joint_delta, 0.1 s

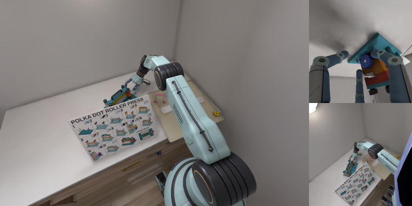R joints 6 68 46 39 68 -148, 666 72 45, 1 57 -82, -56 68 47, 62, tips 0 -42 147, 34 17 148, -33 16 148. Torso joints 290. Base. Head -26 54. Camera 37 178 732, 52 -25 -81, -44 -90 0

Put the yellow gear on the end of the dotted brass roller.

R511471510463509527496t500506500i499501499m501503499 B500500500
